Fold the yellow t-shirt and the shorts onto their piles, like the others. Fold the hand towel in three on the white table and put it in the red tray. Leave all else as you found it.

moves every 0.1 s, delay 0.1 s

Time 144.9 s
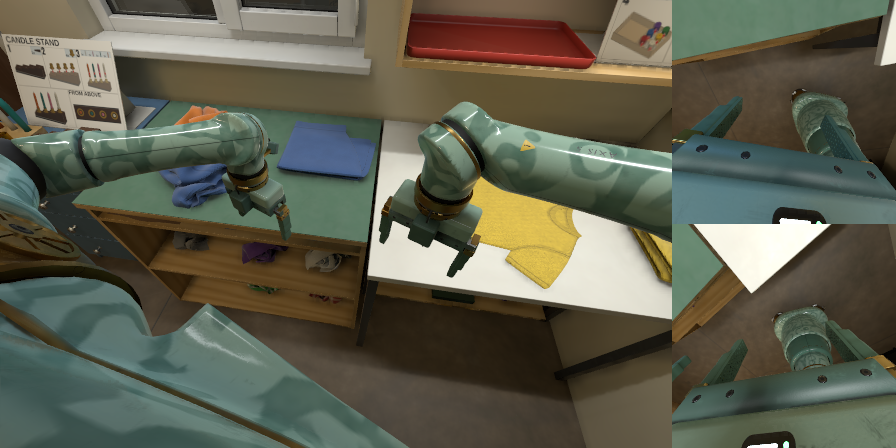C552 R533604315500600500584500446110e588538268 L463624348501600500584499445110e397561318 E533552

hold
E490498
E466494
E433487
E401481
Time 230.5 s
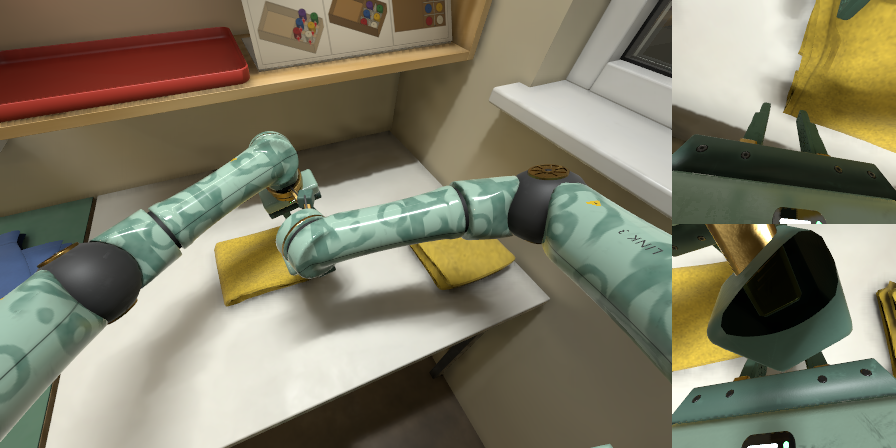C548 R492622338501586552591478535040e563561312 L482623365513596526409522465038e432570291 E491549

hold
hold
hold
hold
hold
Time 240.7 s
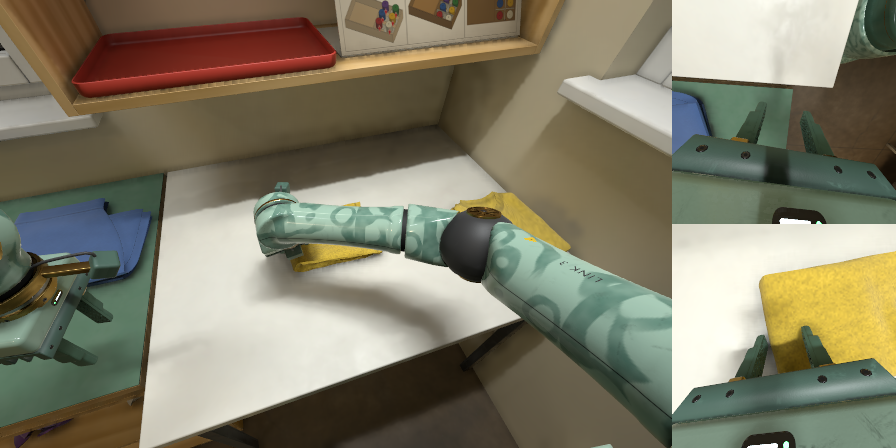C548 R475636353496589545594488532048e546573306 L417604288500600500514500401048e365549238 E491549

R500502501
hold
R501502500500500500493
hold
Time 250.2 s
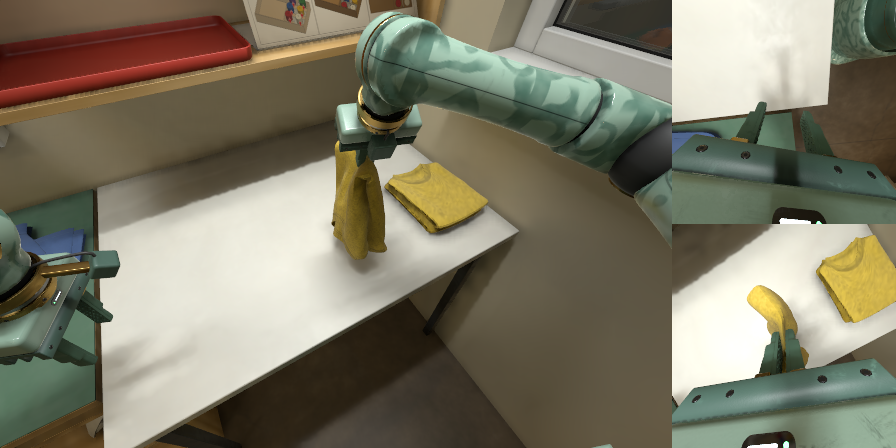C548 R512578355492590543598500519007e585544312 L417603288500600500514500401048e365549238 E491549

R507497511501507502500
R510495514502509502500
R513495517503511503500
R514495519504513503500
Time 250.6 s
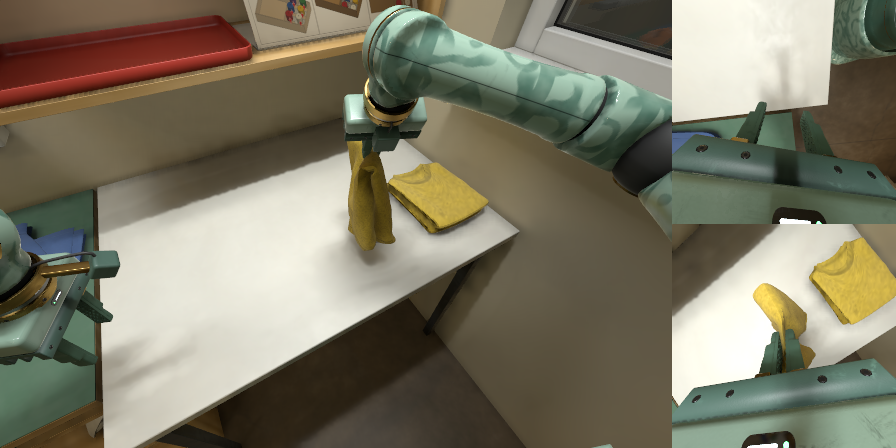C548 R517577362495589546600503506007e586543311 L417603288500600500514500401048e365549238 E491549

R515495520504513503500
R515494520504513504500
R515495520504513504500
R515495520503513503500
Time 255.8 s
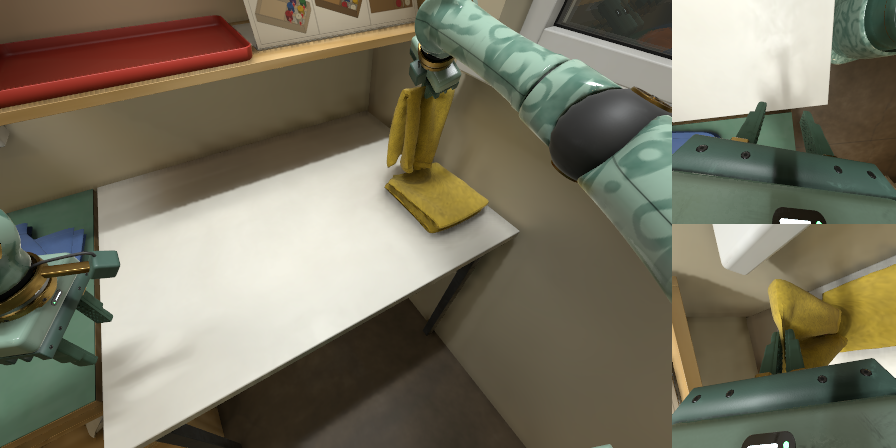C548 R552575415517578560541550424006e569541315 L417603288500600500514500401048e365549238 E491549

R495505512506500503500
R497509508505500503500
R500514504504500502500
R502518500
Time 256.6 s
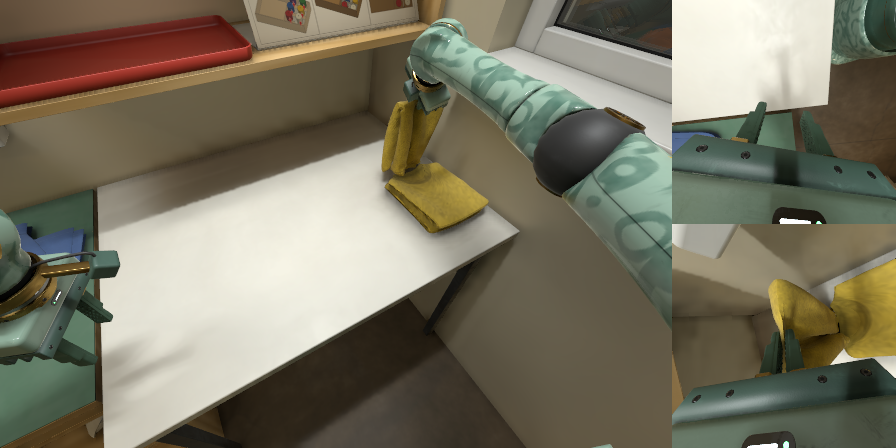C548 R550585419514574566539557428006e568547315 L417603288500600500514500401048e365549238 E491549

R509511484498500499500
R509511483498500499500e524505495
R509511484497500499500
R509512484
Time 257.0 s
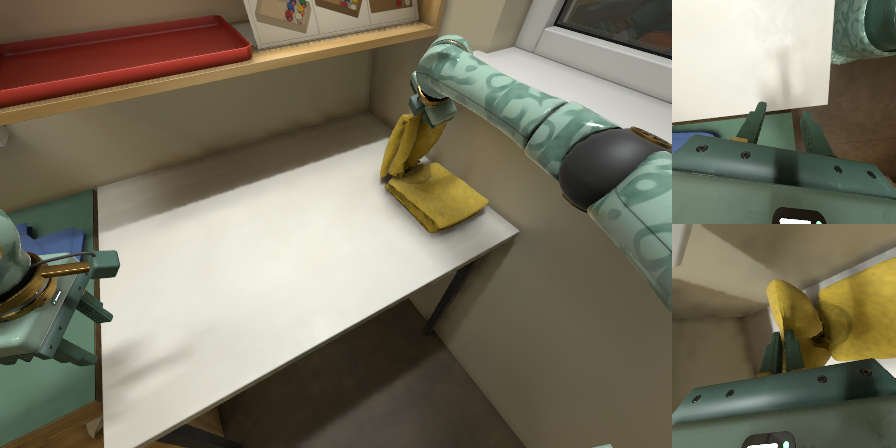C548 R554590413515575564540555426006e578550313 L417603288500600500514500401048e365549238 E491549

R508512485498500500500
R508512486
R507512487498501499500
R507512487
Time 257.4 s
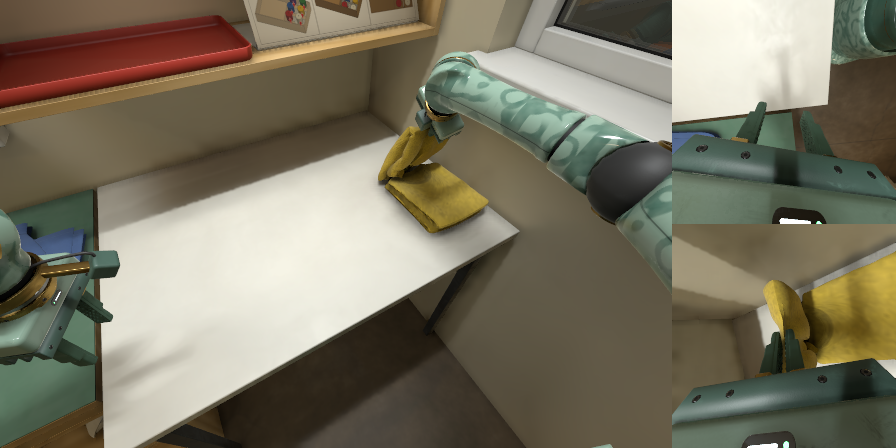C548 R558596406516577562540552425006e586554309 L417603288500600500514500401048e365549238 E491549

R507513487
R508513487499500500500
R508513487498500500500
R507512487
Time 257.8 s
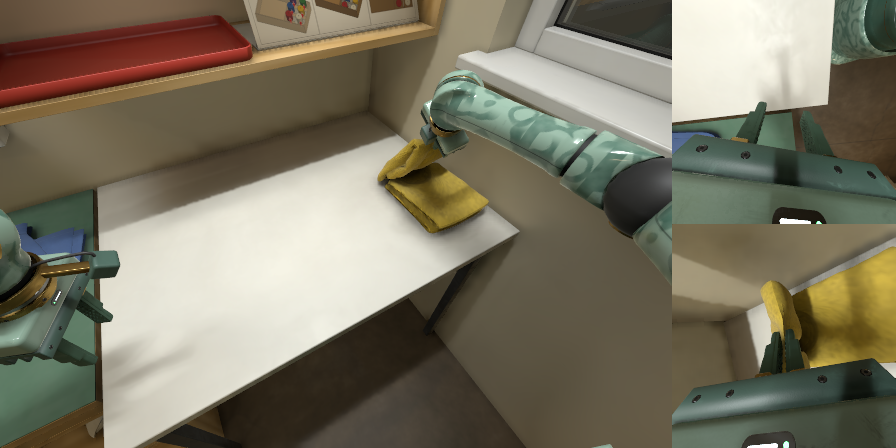C548 R561602401517578560541550424006e592557306 L417603288500600500514500401048e365549238 E491549

R507512487499500499500
R507513486499500499500
R508512487499500499500
R508513487498500500500
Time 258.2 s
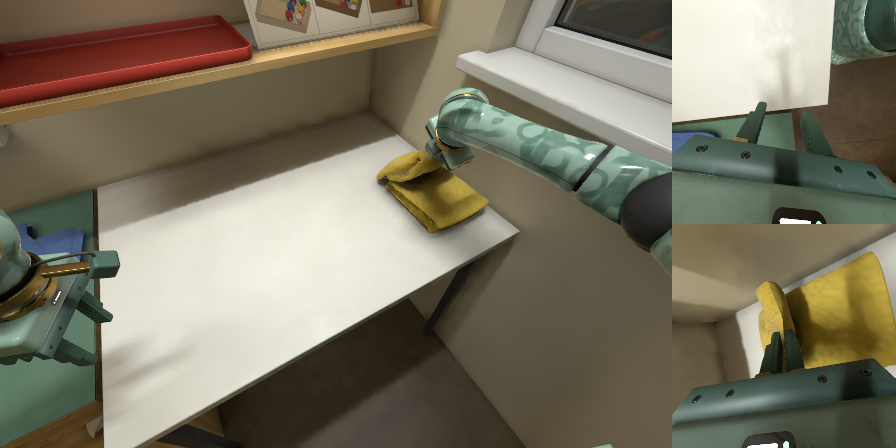C548 R564607395518579559541549423006e597559303 L417603288500600500514500401048e365549238 E491549

R508513487498500500500
R507513486
R507512486499500499500
R507512487498500499500
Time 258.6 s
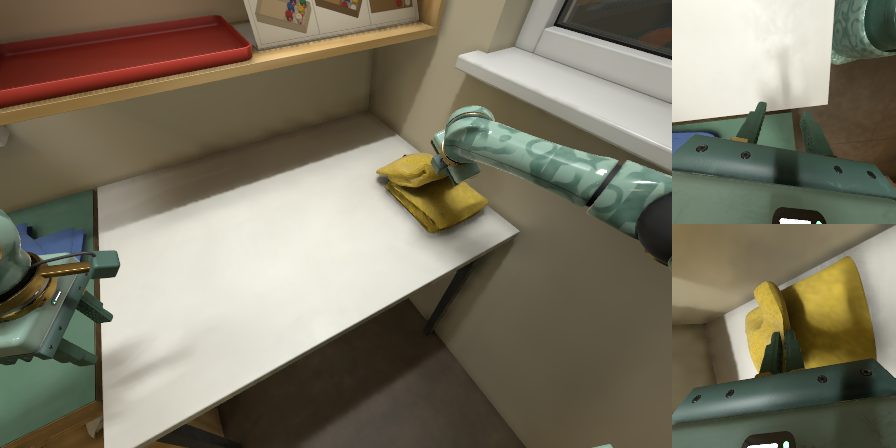C548 R567612390518580558542547422006e600561301 L417603288500600500514500401048e365549238 E491549

R508513487
R507512486
R508512486499501499500e509500493
R508511486498501499500
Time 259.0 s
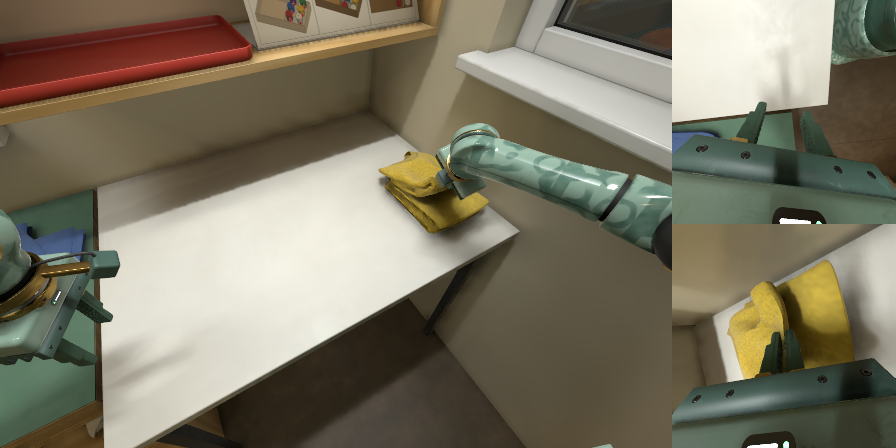C548 R570618384519580556542545421006e605562297 L417603288500600500514500401048e365549238 E491549

R508510486
R508510485498500500500
R508510485
R508509485499500499500
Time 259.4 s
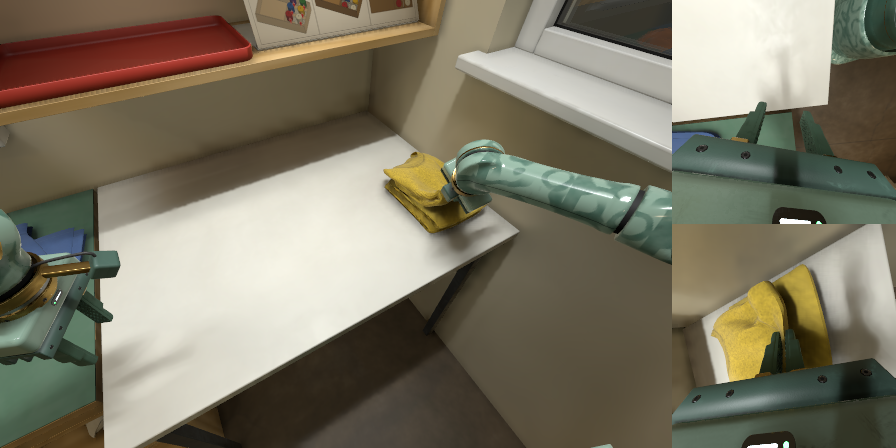C548 R574623378520582554542543420006e609563293 L417604288500600500514500401048e365549238 E491549

R508509485499500499500
R507508487498500499500
R506507490
R504507492
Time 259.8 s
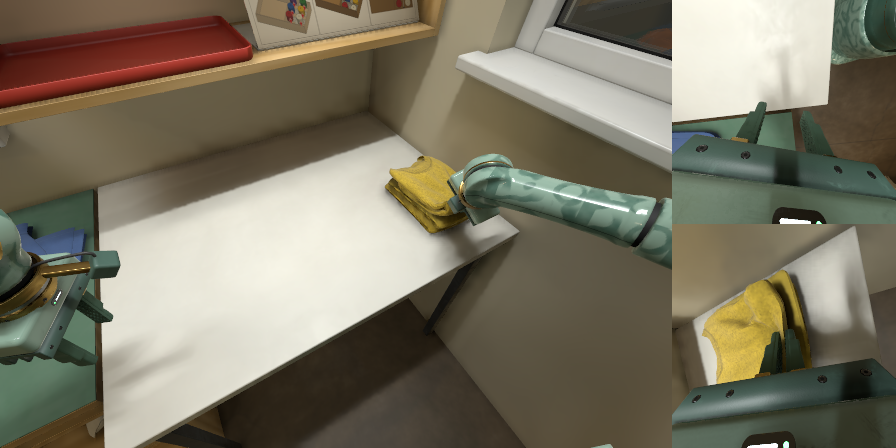C548 R576625373520582554543542420007e612563290 L417604288500600500514500401048e365549238 E491549

hold
R503506496
hold
hold
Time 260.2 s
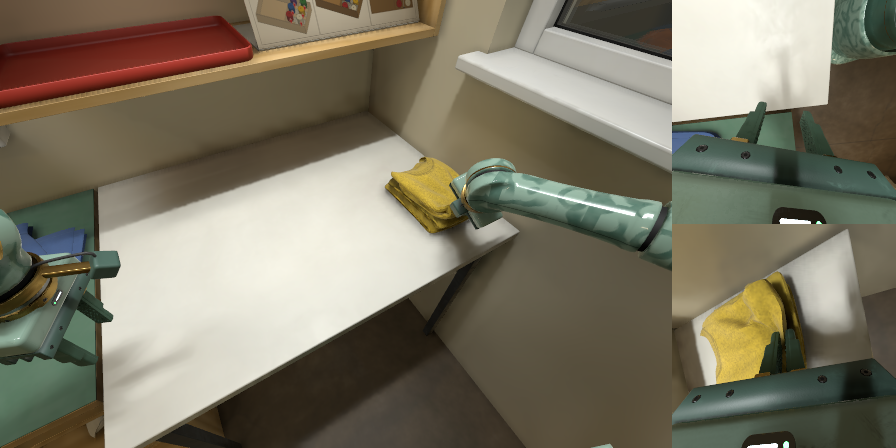C548 R577626372520581555543543421007e613563289 L417604288500600500514500401048e365549238 E491549

hold
R502505498497501499507
R502504497497500499510
R503503497496500499504
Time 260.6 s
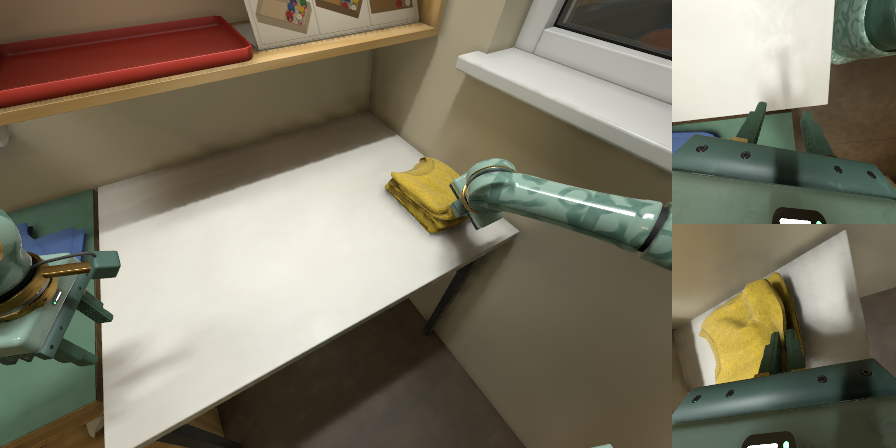C548 R577626372521582554543542420017e613563290 L417604288500600500514500401048e365549238 E491549

R502499497497500499505
R503498495497500499500
R504498493497500499507
R506497490
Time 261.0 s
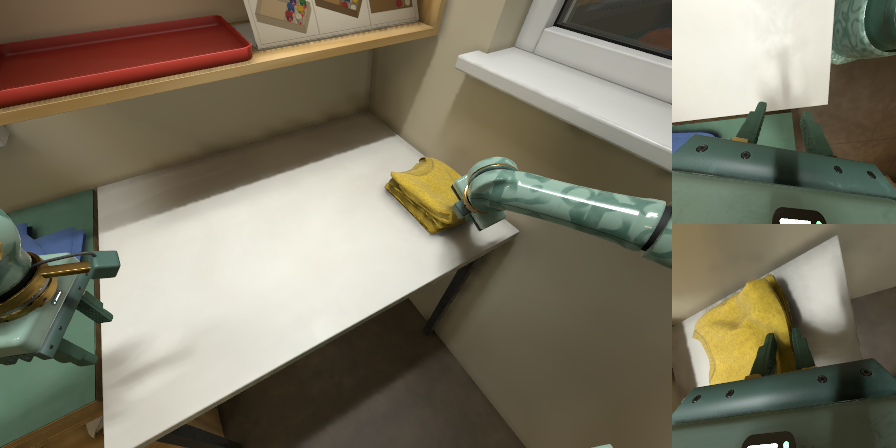C548 R578626370522584551544538418030e613563289 L417604288500600500514500401048e365549238 E491549

R507497487
R507497486
R506496486
R504494487
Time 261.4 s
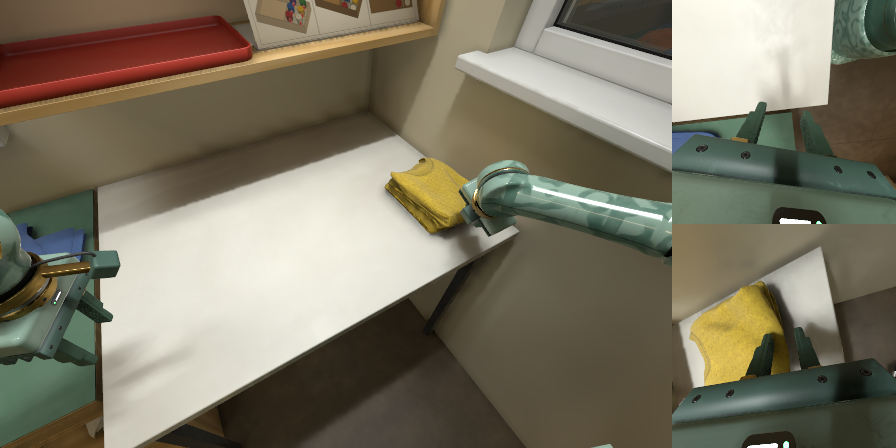C548 R581625364522584550544537418030e617561286 L417603288500600500514500401048e365549238 E491549

R502492487500500500506
R499487485499500499500
R495482483498500499503
R490477483497500499500e503489501
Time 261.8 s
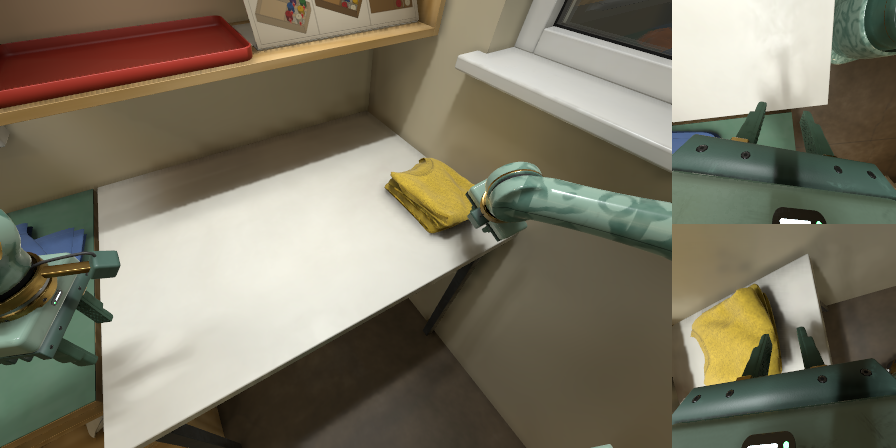C548 R581621358523584549544536418039e620559283 L417604288500600500514500401048e365549238 E491549

R486476483497500499500e500489504
R483479485495496499500
R481483488493491500503
R480485489492488501500
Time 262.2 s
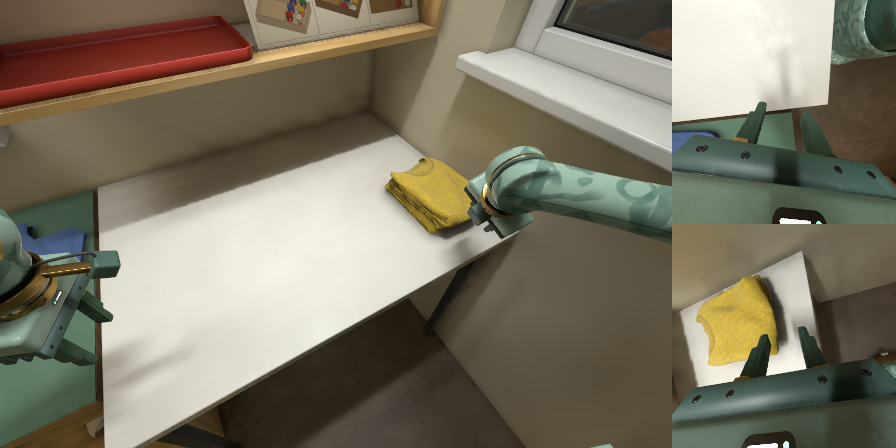C548 R575612352521586545548531418042e621555283 L417604288500600500514500401048e365549238 E491549

R479486489492486501500
R478486489491486501500
R477486488491486502503
R476488488491485502500
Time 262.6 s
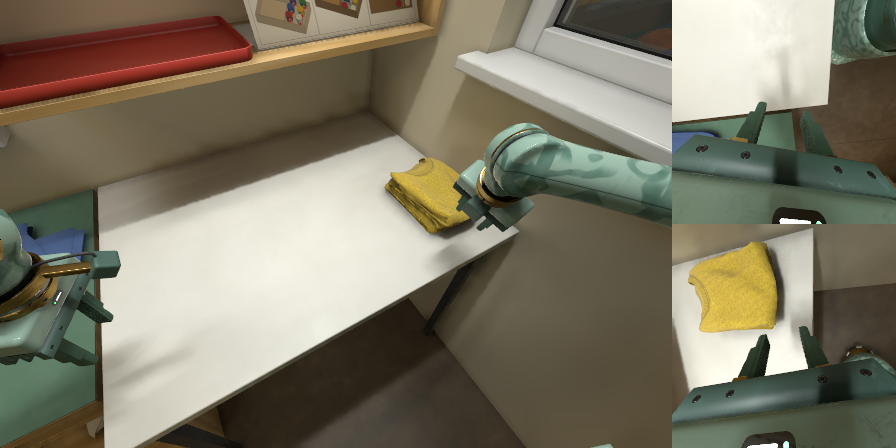C548 R565605346510592537565522427045e620552286 L417604288500600500514500401048e365549238 E491549

R476489488491485502500
R476489488492486502500
R475489487492486502503
R474491487491486502500
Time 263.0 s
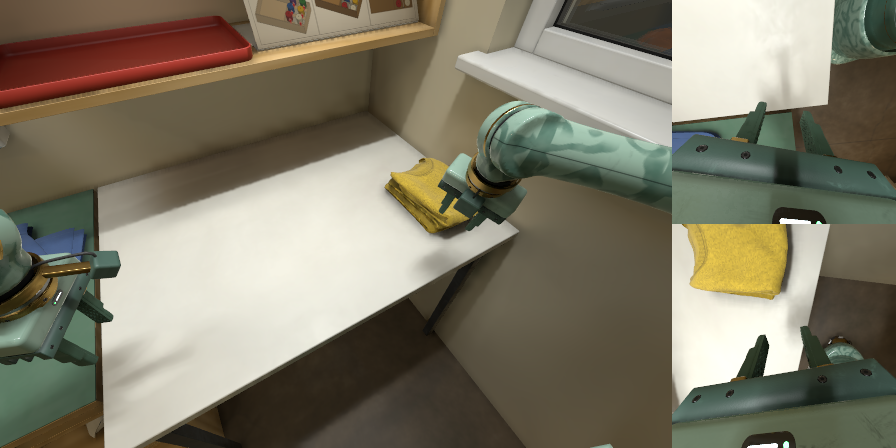C548 R554600341501596527579516441048e617551290 L417604288500600500514500401048e365549238 E491549

R473492488491486502500
R475494489492487501500
R478496490494488501500
R483497492495491501500
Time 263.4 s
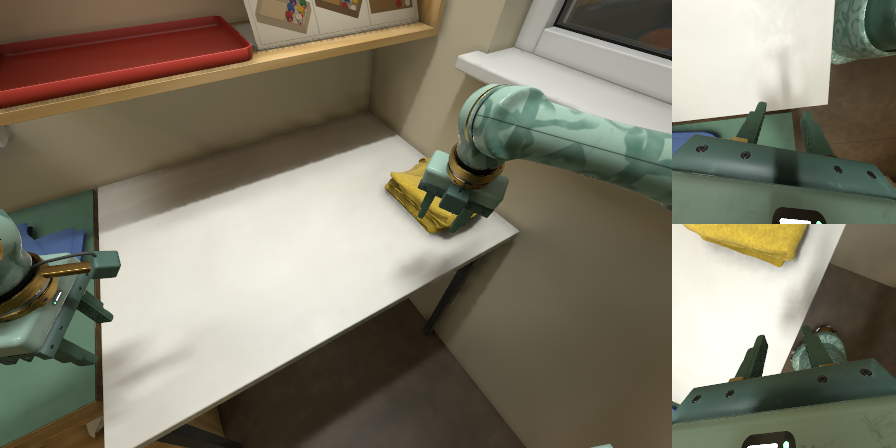C548 R545598337495599516588511454048e612550294 L417604288500600500514500401048e365549238 E491549

R488498494496494501500
R494499497
hold
hold
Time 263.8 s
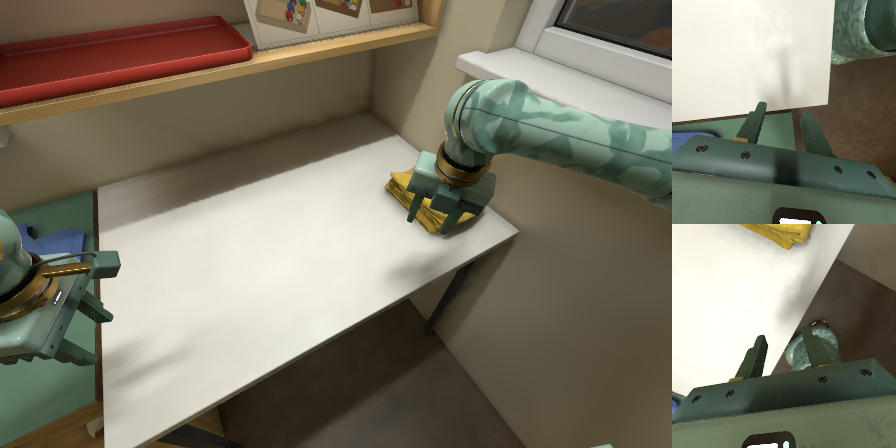C548 R540597335493599511591510461048e609550297 L417604288500600500514500401048e365549238 E491549

R502499496500498500503
R504498491500495499500
R507496485499492499500
R510495481499489499500
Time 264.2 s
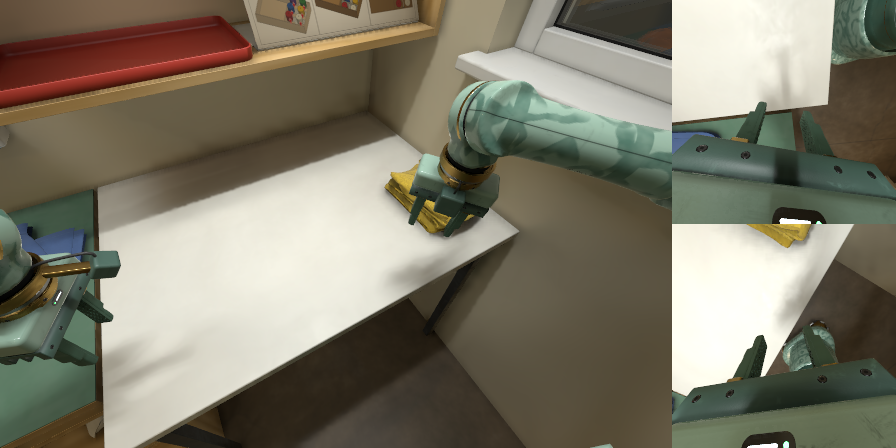C548 R541597332494599511593510465051e610550297 L417604288500600500514500401048e365549238 E491549

R512494477498486498500
R513494474498484497503
R514494473498484497500
R514494473498484498500
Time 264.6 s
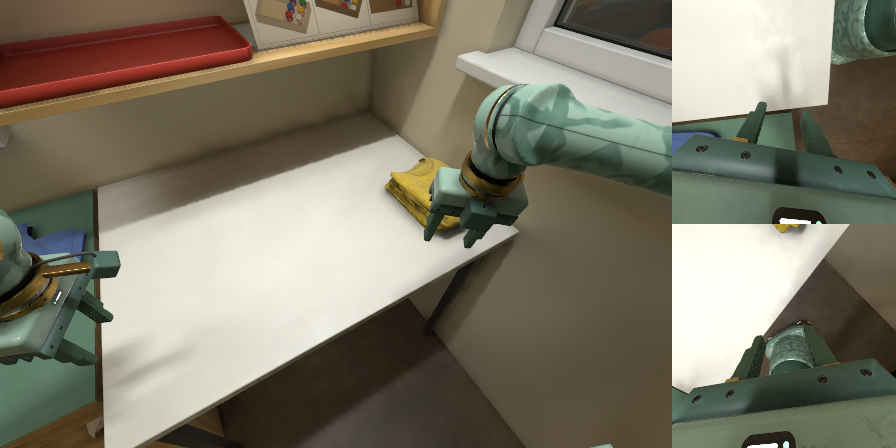C548 R546594323495600507599506486054e615548292 L417604288500600500514500401048e365549238 E491549

R514493473497484498500
R514494473497484497504
R513494473498484497500
R513493473498484498500
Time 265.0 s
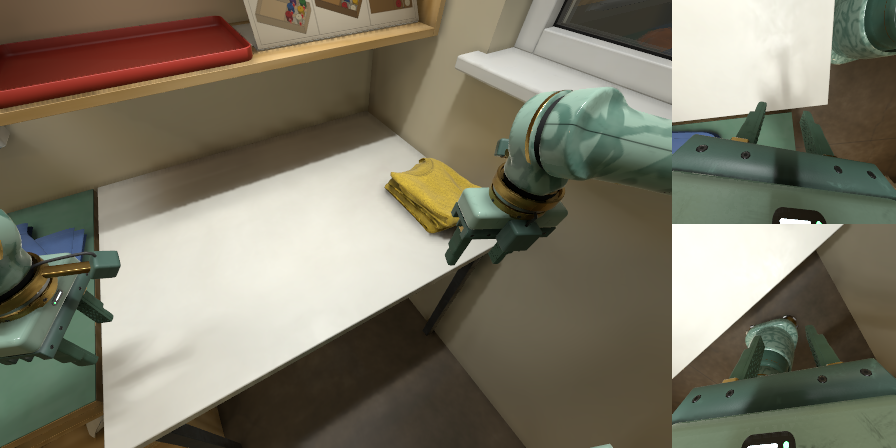C548 R552592311497600504600503509058e621545285 L417604288500600500514500401048e365549238 E491549

R513494476498485498500
R511495479498487498500
R508496484498491498500
R505497489499494498500
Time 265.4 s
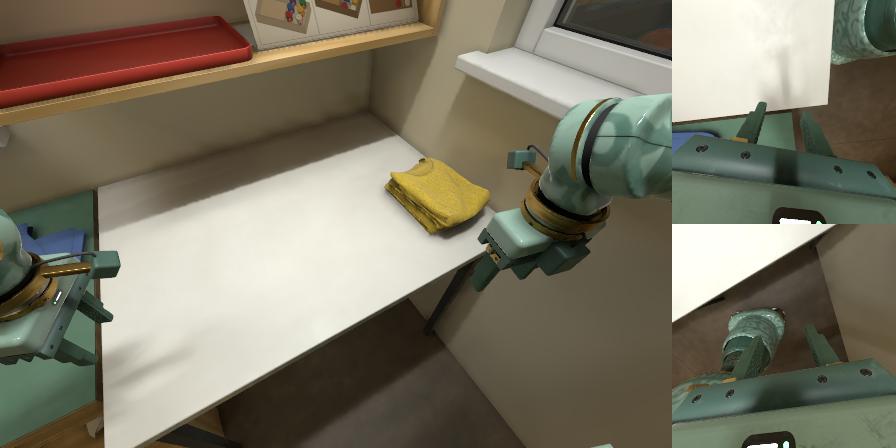C548 R557590302499600501596501529058e626543279 L417604288500600500514500401048e365549238 E491549

R503499494499497499500
hold
hold
hold
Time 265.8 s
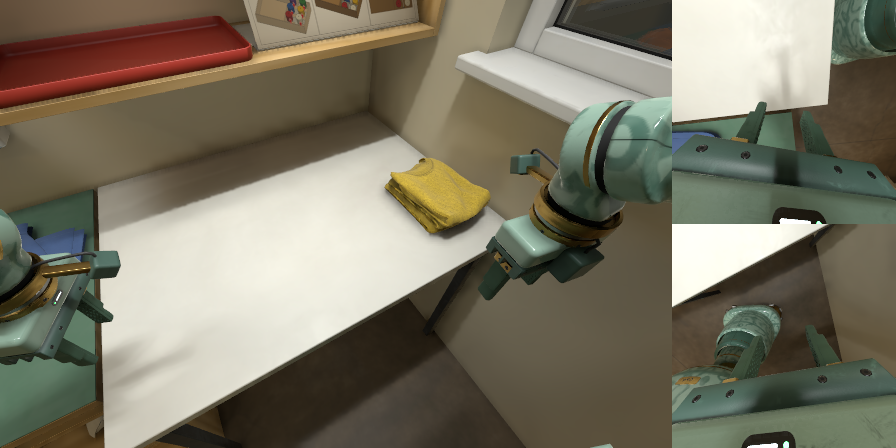C548 R558589300500600500594500533058e627542278 L417604288500600500514500401048e365549238 E491549

B500501500
B500504501
B499508502
B499513503
B499517504
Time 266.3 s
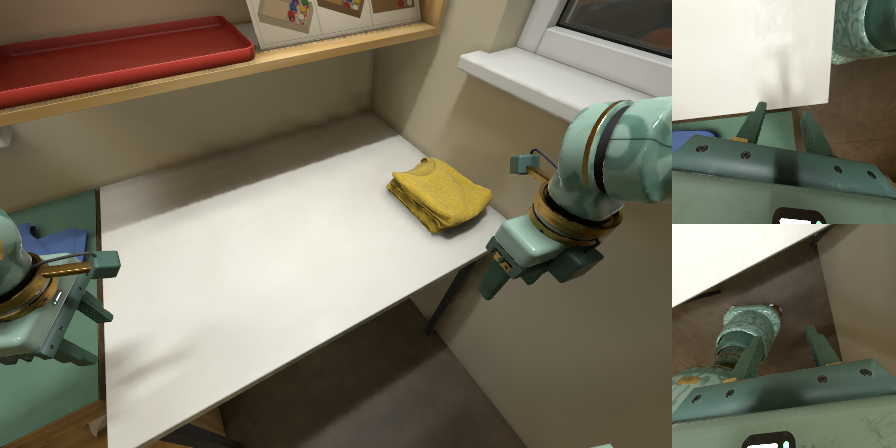C548 R558589300500600500594500533058e627542277 L417604288500600500514500401048e364549238 E491549

B498521506
B498525507
R500499499 B498529508
B497533509
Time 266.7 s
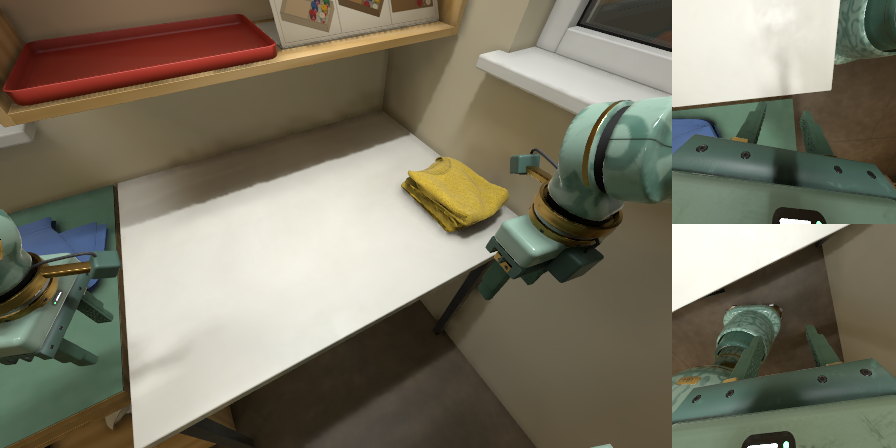C548 R558589300500600500594500533058e625543278 L417604288500600500514500401048e363549237 E491549

B496537511
B496541511
B497544512
B496547513
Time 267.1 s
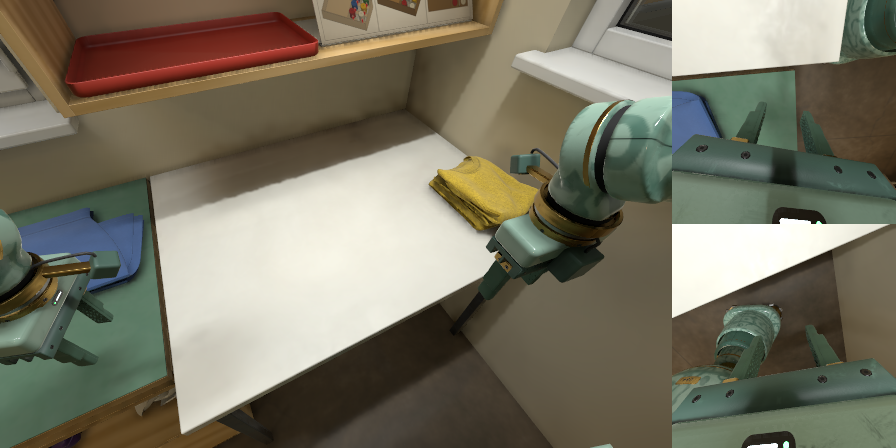C548 R558589300500600500594500533058e627542278 L417604288500600500514500401048e364549238 E491549

B496549514
B496551514
B495555515
B495557515
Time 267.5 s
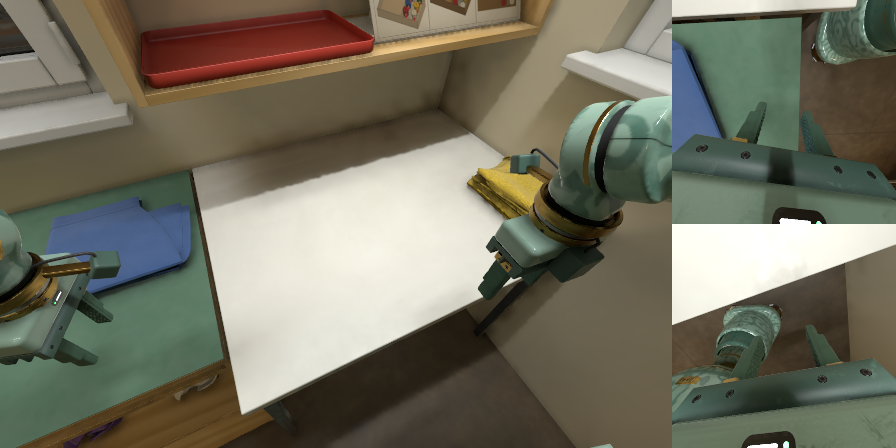C548 R558589300500600500594500533058e624542278 L417604288500600500514500401048e361549236 E491549

B495558516
B494559517
B494560517
B495561517
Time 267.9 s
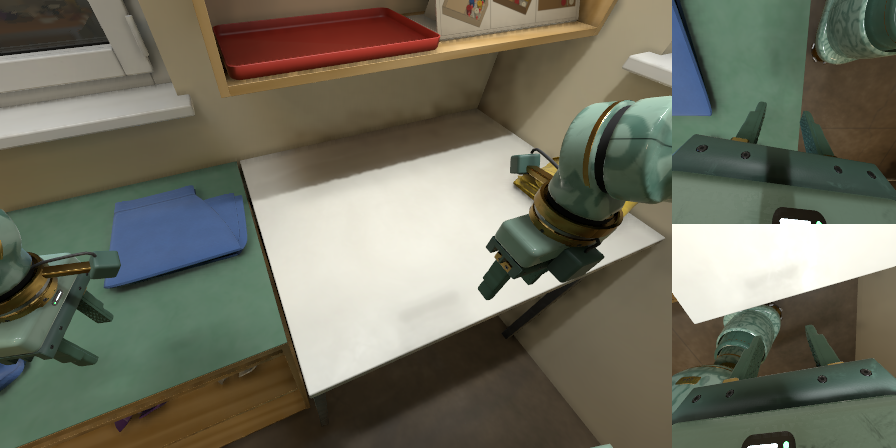C548 R558589300500600500594500533058e623542277 L417604288500600500514500401048e361549236 E491549

B495561517
B494563517
B494562517
B495561517
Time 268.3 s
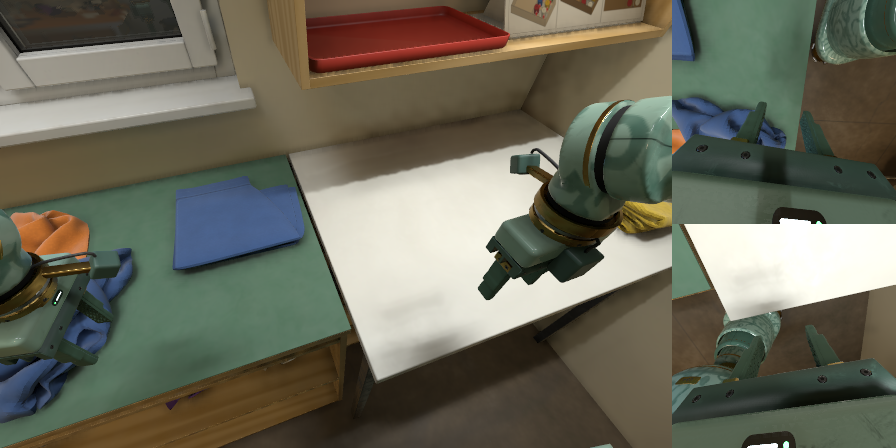C548 R558589299500600500594500533058e627542277 L417604288500600500514500401048e365549238 E491549

B495560517
B494560516
B494559516
B495557516
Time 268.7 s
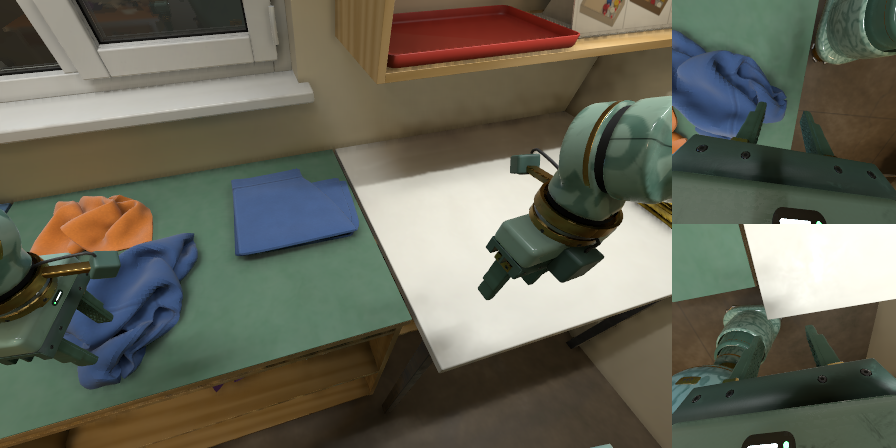C548 R558589300500600500594500533058e624542277 L417604288500600500514500401048e362549236 E491549

B496555515
B496552514
B495549514
B496546513
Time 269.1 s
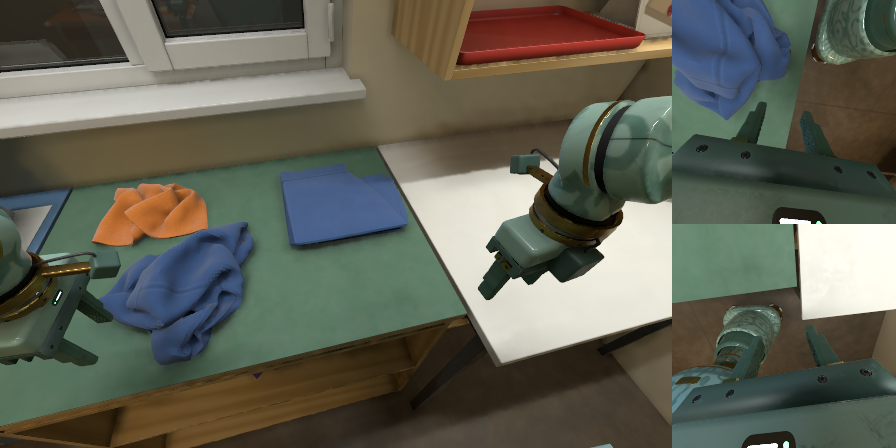C548 R558589299500600500594500533058e627542277 L417604288500600500514500401048e365549238 E491549

B496543512
B496541511
B497537510
B498533509
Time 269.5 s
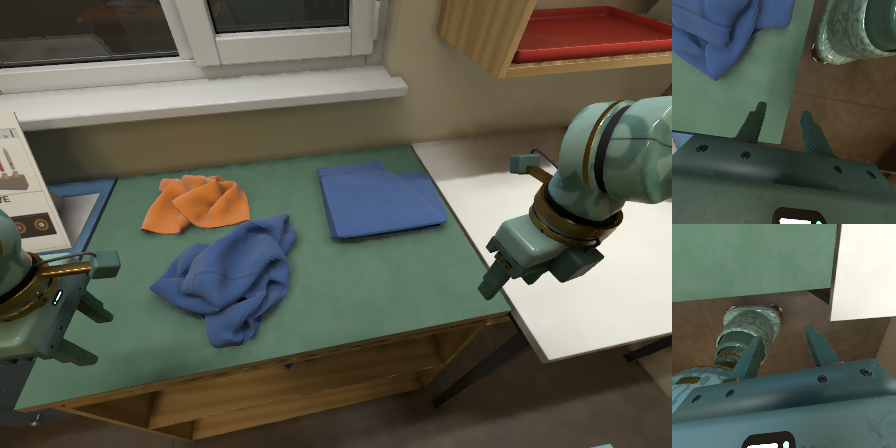C548 R558589300500600500594500533058e625542278 L417604288500600500514500401048e363549237 E491549

B498529508
B498525507
B498521506
B498517505
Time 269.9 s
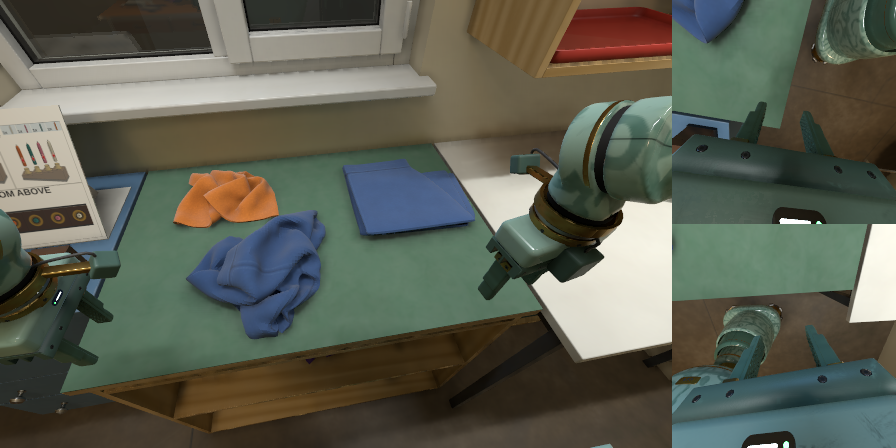C548 R558589300500600500594500533058e627542278 L417604288500600500514500401048e365549238 E491549

B499513504
B500509502
hold
hold
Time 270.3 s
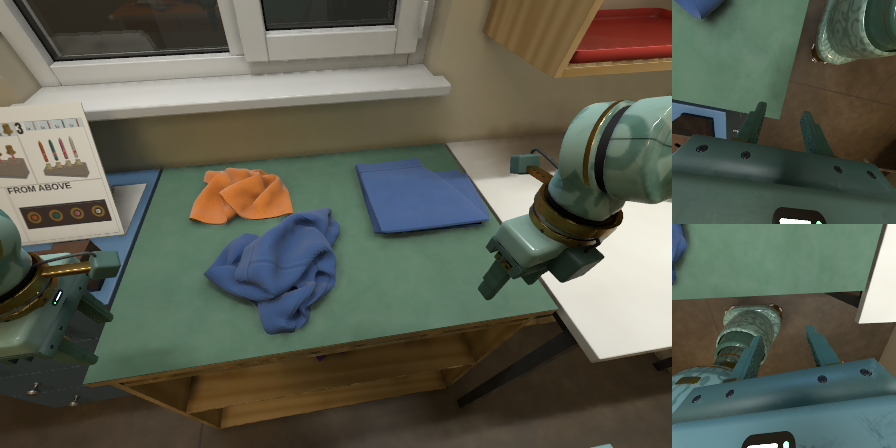C548 R558589300500600500594500533058e627542278 L417604288500600500514500401048e365549238 E491549

hold
E504496
E518484
E533471
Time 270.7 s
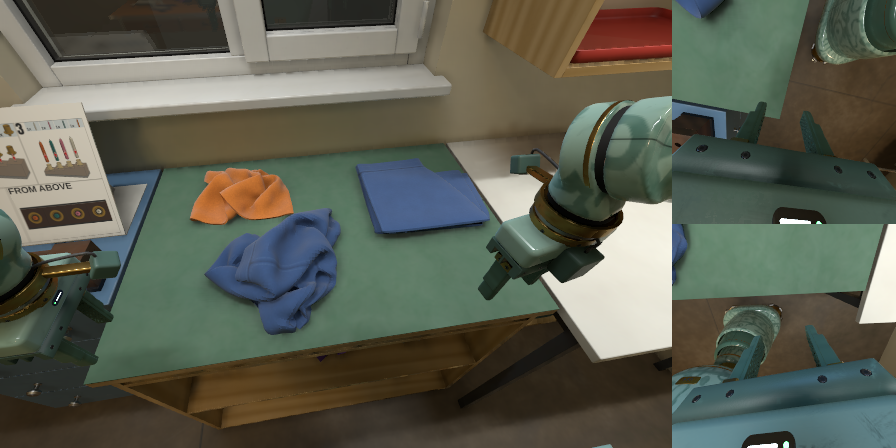C548 R558589299500600500595500533058e627542277 L417604288500600500514500401048e365549238 E492549

E537468
hold
hold
hold
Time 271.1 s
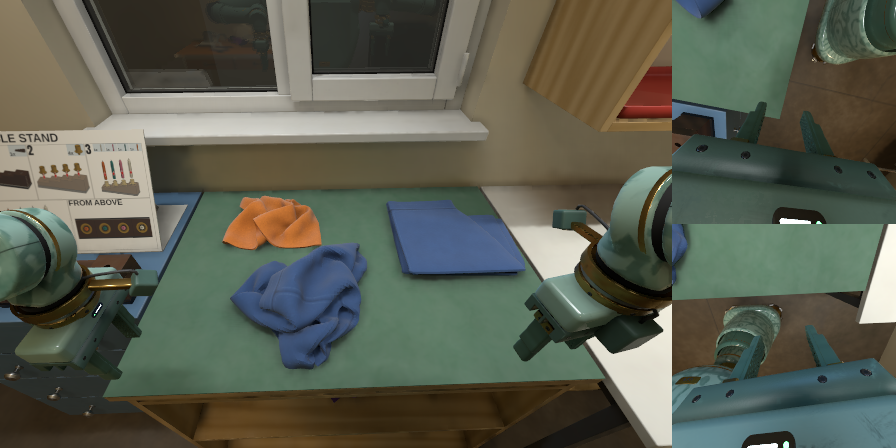C541 R567592289500600500598500520058e632545258 L425606298500600500500500400048e367552255 E499542

hold
hold
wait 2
L504500503
L508500507500500500503
